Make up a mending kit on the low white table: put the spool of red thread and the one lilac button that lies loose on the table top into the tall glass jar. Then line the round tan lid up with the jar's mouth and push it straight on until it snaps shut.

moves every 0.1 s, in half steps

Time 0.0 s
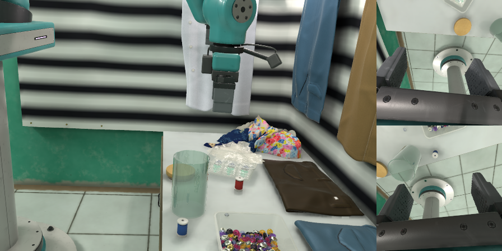C519 R521555441499600500497500400094 L520534572500600500496500400094

L500500500500500500495
L505512491501498497500
L511530480501494493490
L520552464502492488500
L528572452504490483491
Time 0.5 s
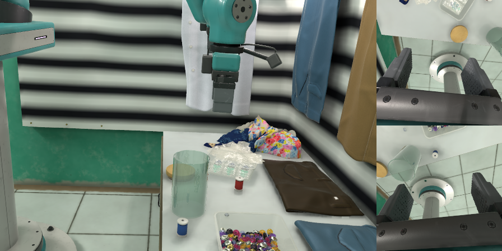C519 R521555441499600500497500400094 L524542566506600502501502400075

L531582444503490481500
L530586442502490484492
L532588441502490484500
L533590443502490484495
L531588444502492484500
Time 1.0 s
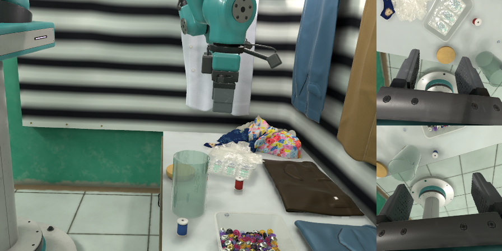C519 R521555441499600500497500400094 L532565551520598506511504401058

L533588443502490484500
L533588445501490482500
L534588447503490481500
L534588447502488480500
L533588445504486479500
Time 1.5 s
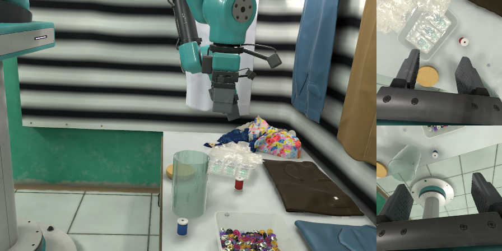C519 R521555441499600500497500400094 L541589536535593511522504402058

L533588449503486477500
L535588449503486475500
L533588449504486474500
L532586448504484474500
L528574458503486477500
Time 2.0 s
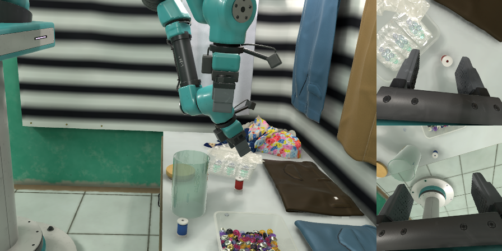C519 R521555441499600500497500400094 L549612522552583521536501407058

L522558469503490481500
L514532481504494488500
L508512492
hold
hold
hold
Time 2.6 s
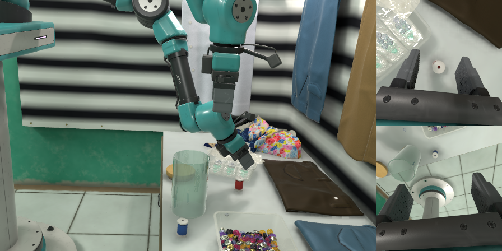C519 R521555441499600500497500400094 L552619519557579524539500408058

hold
L494516492
L489534485
L489552485
L494558492
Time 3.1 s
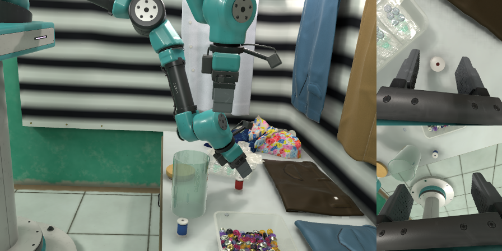C519 R521555441499600500497500400094 L550627516557579524539500408058

L496552495
L497534499
L498526501
L500520500
L500512500
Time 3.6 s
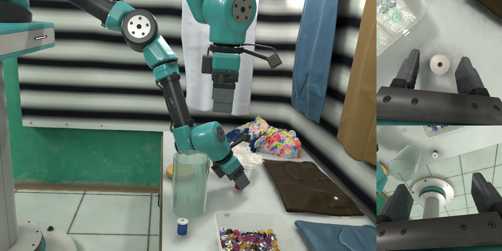C519 R521555441499600500497500400094 L550635516557579524539500408058

hold
L500500500
L500500500500500500460
hold
L500500500
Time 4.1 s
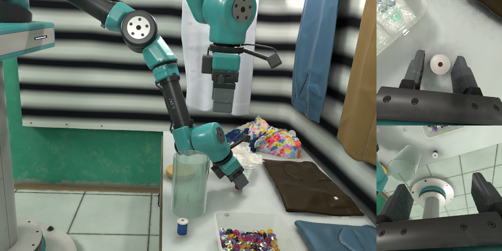C519 R521555441499600500497500400094 L550635516557579524539500408040

hold
hold
hold
L500496500
L500480500496500506500
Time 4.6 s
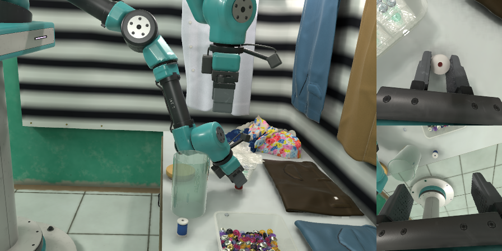C519 R521555441499600500497500400094 L550635516556579524539500408026

L496458502495500513500
L492430501491500521500
L488412498489500526500
L484402494488500529500
L475402487488500529500
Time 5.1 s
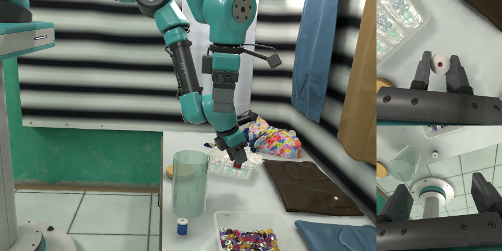C519 R521555441499600500497500400094 L547614515539591516539500408026

L467402477490498528500
L457410470489498526500
L448420459490500524500
L440430449492500523500
L433446439493500520500
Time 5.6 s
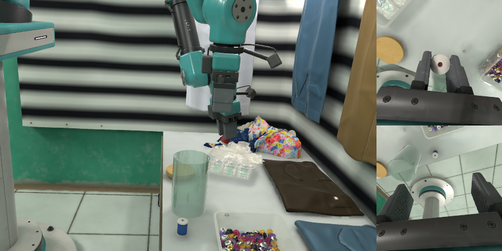C519 R521555441499600500497500400094 L534592505518598508539500408026

L429460434492500518500
L425476429494500516500
L422488426494500516500
L424500428495500515500
L430506430495500513500
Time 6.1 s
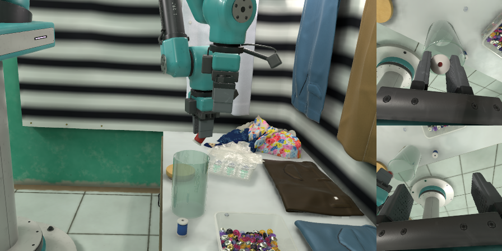C519 R521555441499600500497500400094 L514588486505600502539500408026

L443510446496500510500
L460508460497500508500
L479506481
hold
L500502500
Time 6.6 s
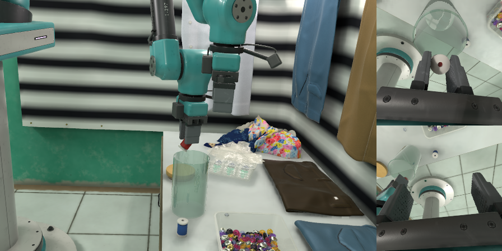C519 R521555441499600500497500400094 L507590479500600500539500408026

hold
L503502501
L509516505
L516536508
L516558508
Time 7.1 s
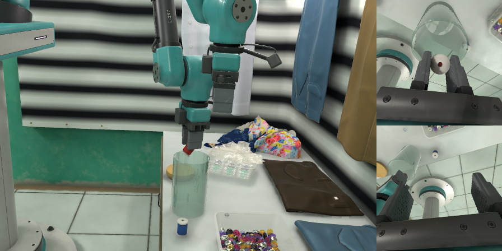C519 R521555441499600500497500400094 L509595480500600500539500408026

L510574504
L505580502
L502574499
L499558498
L498542501
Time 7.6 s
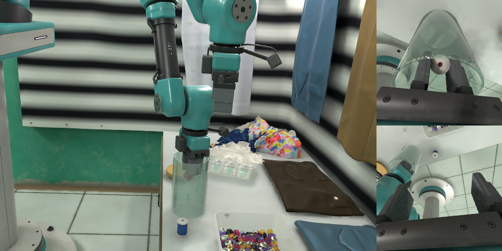C519 R521555441499600500497500400094 L510614480500600500539500408026

L500526500
L500514500500500500528
L500508500
hold
hold
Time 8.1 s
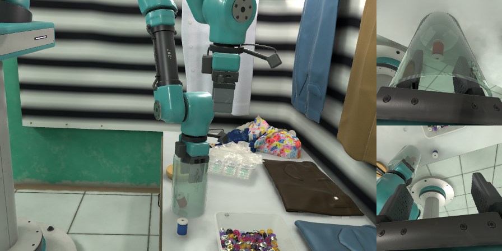C519 R521555441499600500497500400094 L510617480500600500539500408053

hold
hold
L500498500500500500516
L500496500
L501492502
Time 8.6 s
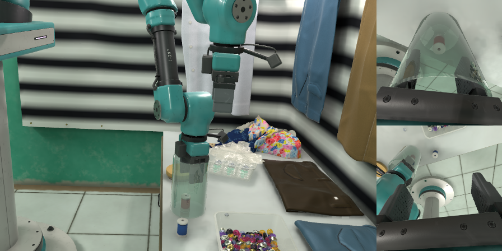C519 R521555441499600500497500400094 L510617480500600500539500408058

L507482512
L513472527
L521472545
L529478559
L532488567
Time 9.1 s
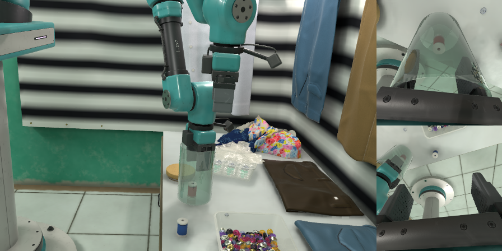C519 R521555441499600500497500400094 L515611492500600500539500408059

L535492568
L532500567
L533504564
L530510557
R501504502500500500489 L523514545
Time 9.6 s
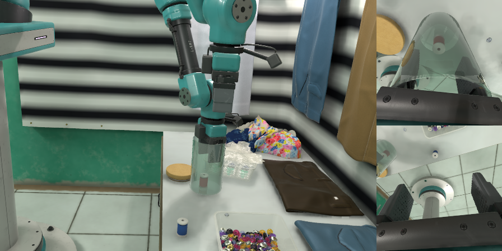C519 R521555441499600500497500400094 L524613509500600500539500408059

R506520508499500498500 L518516532
R510540518500500494471 L511514517
R517566530500500489500 L506514510
R522582536501500487469 L504508505499500498490
R523592540500500485500 L503504501499500498490
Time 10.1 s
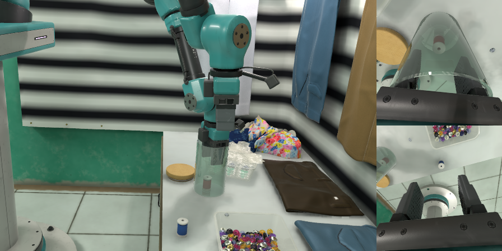C519 R525571448507600500497500400052 L526617512500600500539500408050

R524594542500500485478 L500496500500500500490
R524594542500500485500 L498480501
R523594540500502485500 L500456500
R523594540501500487500 L500428500
R523594540500500489500 L495412504500500500510
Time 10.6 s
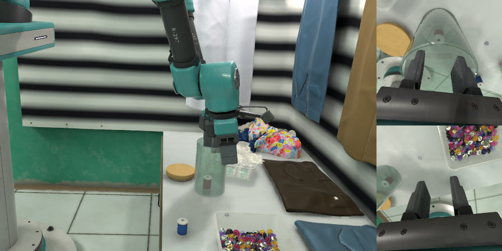C519 R532596459520598499497500400034 L526605512501600500539500408045

R523594540500500489500 L485410521
R524594542500500489500 L474416541501500502519
R525594539501500491500 L461428557
R525594539501500491500 L454440567498500501519
R523594540501500491500 L451448575
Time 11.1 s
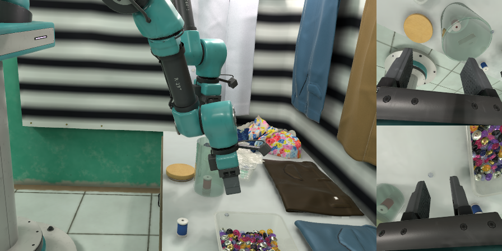C519 R537622470527596499497500400034 L517585526501600500539499408081

R522588538499500492500 L450452577500500500517
R519570531500500494500 L450458577
R514550522500500496500 L450460577
R509524511 L450462577
L450462582
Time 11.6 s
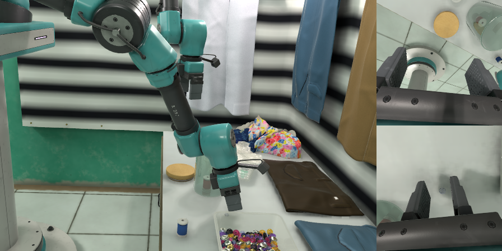C519 R541636476531595499497500400034 L503574547501600500539500408094

L451464581
R499500498 L454464576
L464470560
L476478542
L488490522
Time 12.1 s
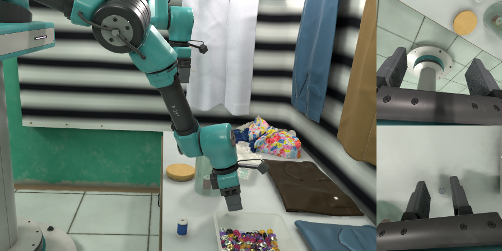C519 R541636476531595499497500400034 L493566563501600500539500408094

L496498506
hold
hold
R496512500
R493524499
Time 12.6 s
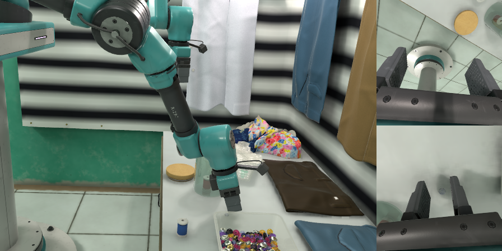C519 R540637476531595499497500400034 L493566563500600500539500408094

R494528500
R498522501
R498518501
R500514500
hold
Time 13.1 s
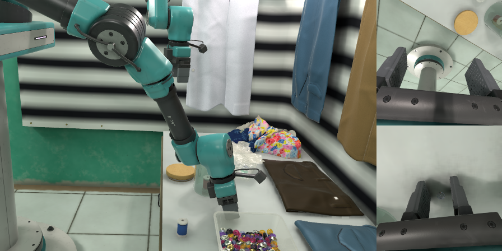C519 R539642476531595499497500400034 L493566563500600500539500408094

hold
hold
R502502499499500498474
hold
hold
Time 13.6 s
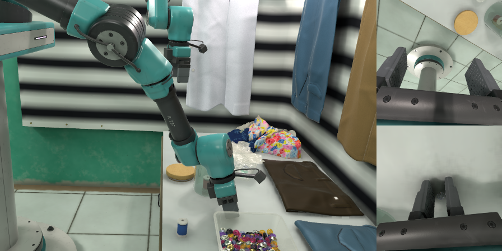C519 R539642476531595499497500400016 L493566563500600500539500408094

hold
hold
hold
R498498501501500502495
R496476502502500504500
R497448503500500506500
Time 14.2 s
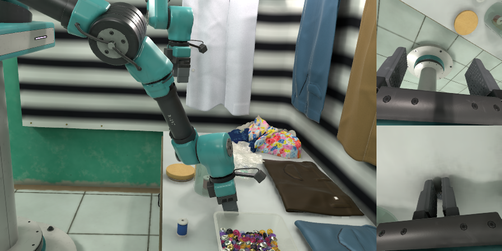C519 R539641476530595499497500400012 L493566563500600500539500408094

R492420506500500511500
R487400510501500513500
R483390516502500514500
R478390524500500515500
R474396537499500513500
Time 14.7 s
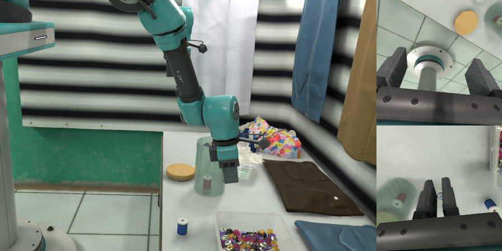C519 R536615480520598500497500400012 L493566563500600500539500408094

R471404549499500513500
R467420566499500513500
R464440584499500513500
R463468598502500514500
R466490601502500516500
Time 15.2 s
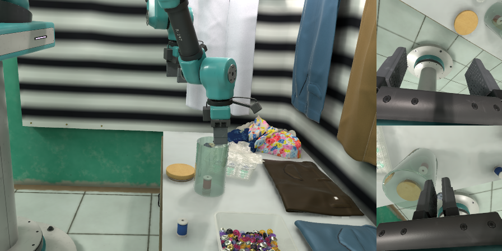C519 R527596499508600500497500400012 L493566563500600500539500408094

R474506584500500515500
R482510562500500511500
R492508532
R498502510501500502500
hold
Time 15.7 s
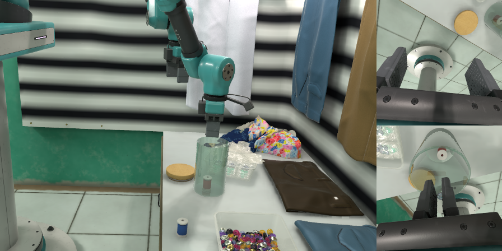C519 R523598512500600500497500400012 L493566563500600500539500408094

hold
R506518498
R509540496
R507562497
R506570498
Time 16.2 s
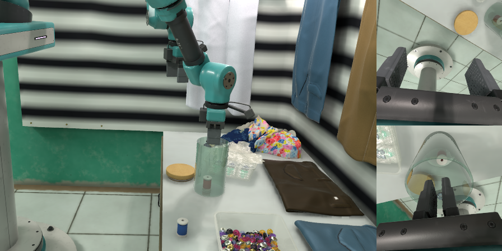C519 R524605512500600500497500400012 L493566563500600500539500408094

R502566499
R503552501
R502534499
R500520500499500498510
R500508500
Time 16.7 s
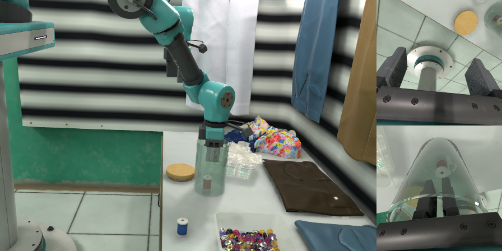C519 R525618512500600500497500400016 L493566563500600500539500408094

R500504500500500500500
hold
R500496500 L499504498
R500474500 L498518490
R500448500 L496536480
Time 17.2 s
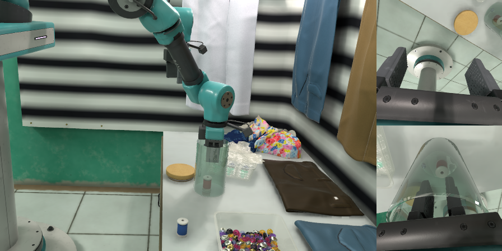C519 R525616512500600500497500400022 L493567563500600500539500408094

R498422496 L494560466501498502500
R493408488500500500515 L495578457501496502500
R483412464 L493584451500496500500
R471424436501500502528 L492586454499496498500
R461438417 L491588452
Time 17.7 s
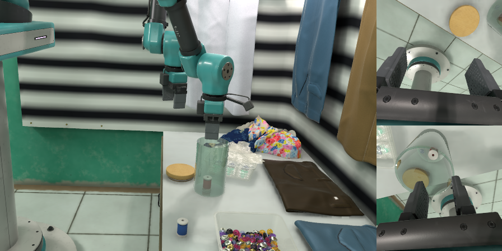C519 R521594504501600500497500400044 L491587551500600500542500409094

R458448409498500501525 L493588453500496500500
R456456406 L493586451
R456460406501500502520 L492586454
R454464404 L491588452499498498500
R454466404500500500517 L492586454
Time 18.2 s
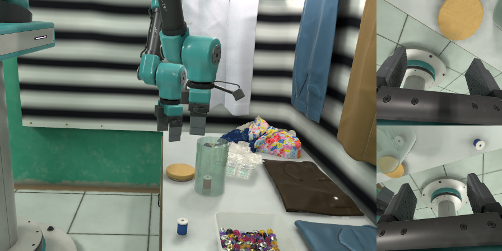C519 R509582479500600500497500400082 L489611538500600500544500410094

R455468402 L492586454500498500500
R455468402 L492582456500498500500
R455468402 L494564464
R453468403 L496544476500498500500
R454468404 L499522487
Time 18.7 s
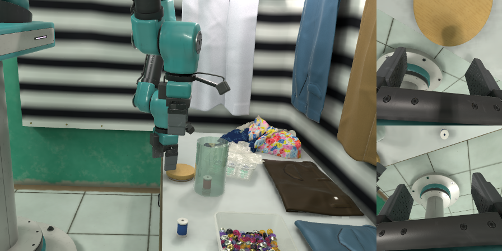C519 R497573452501600500497500400094 L488630528500600500546501411094

R457470407 L500506496
R467474425 L500500500
R476480447
R487488473
hold
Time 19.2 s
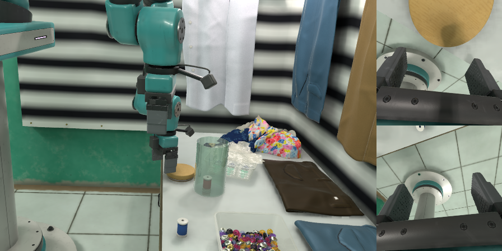C519 R489567435501600500497500400094 L488631527500600500546500411094

hold
hold
L505516502
L510532504
L518538508
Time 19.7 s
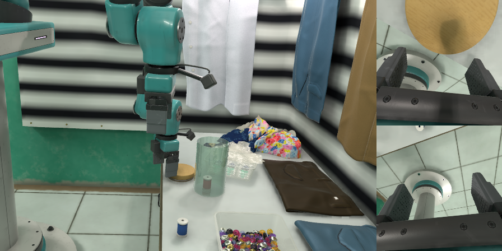C519 R489567435501600500497500400094 L489636528500600500546500411094

L529532512499502498500
L526520511
L519508509
L511502506
L509500505
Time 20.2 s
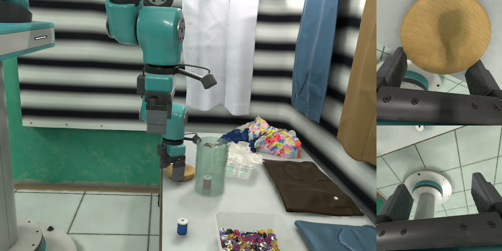C519 R489567435501600500497500400094 L494640531500600500545500411094

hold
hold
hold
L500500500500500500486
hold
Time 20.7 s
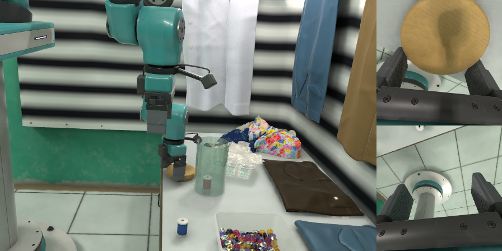C519 R489567435501600500497500400094 L495639531500600500545500411093

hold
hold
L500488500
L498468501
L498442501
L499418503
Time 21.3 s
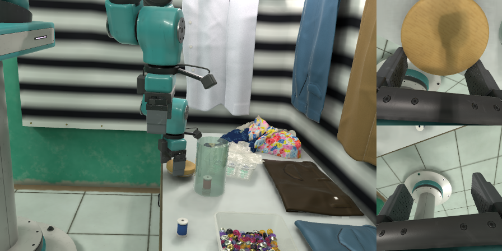C519 R489567435500600500497500400094 L495633531501600500545500411094

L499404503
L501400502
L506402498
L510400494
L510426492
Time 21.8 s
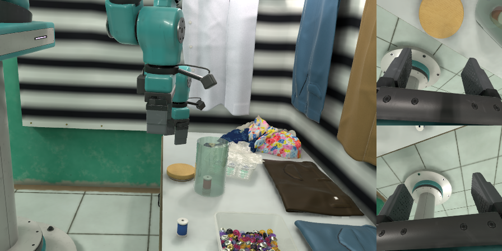C519 R489567435500600500497500400094 L496606530501600500545500411080

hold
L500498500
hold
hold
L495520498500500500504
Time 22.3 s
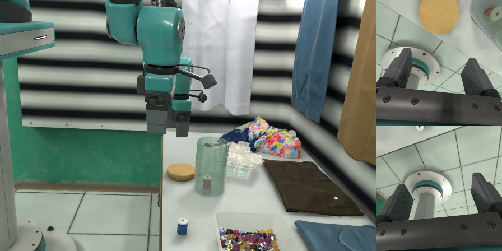C519 R489567435501600500497500400094 L496602530500600500545500411080

L490542496500498500514
L482566492500496500500
L478580490500496500500
L476590490500496500500
L477588492500496500500
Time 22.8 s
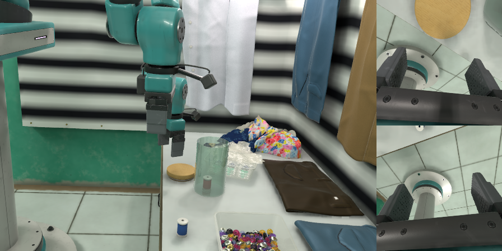C519 R489567435501600500497500400094 L492620528500600500548500412094

L482570494
L488548496
L495524498
hold
hold
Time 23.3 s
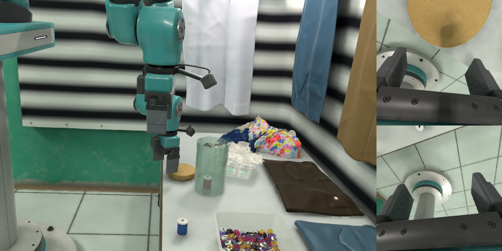C519 R489567435501600500497500400094 L489631527500600500549500413094

hold
L503516501
L507532506
L515536511500502500500
L526532515
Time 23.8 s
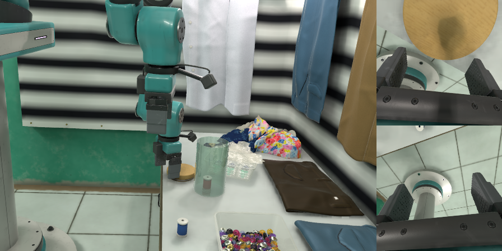C519 R489567435501600500497500400094 L491637529500600500548500412094

L524520512
L519508509
L511502506
L508500503499502498500
L505500502
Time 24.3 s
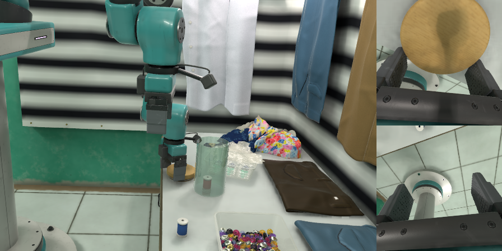C519 R489567435501600500497500400094 L495639531501600500547499412094

L503500501500500500500
hold
L500500500500500500486
hold
hold
hold
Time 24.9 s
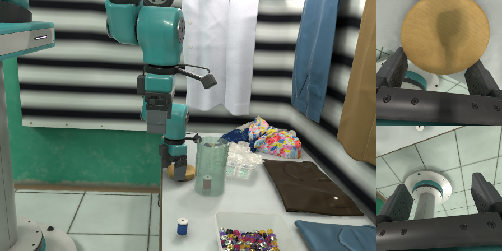C519 R489567435501600500497500400094 L495639531500600500547500412092

L498488501
L496468500
L493442499
L492420497
L491406495
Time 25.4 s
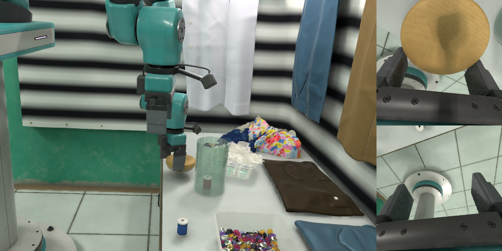C519 R489567435500600500497500400094 L494628531501600500547499412092

L492400492
L495400489
L502400484
L512406476
L525412466
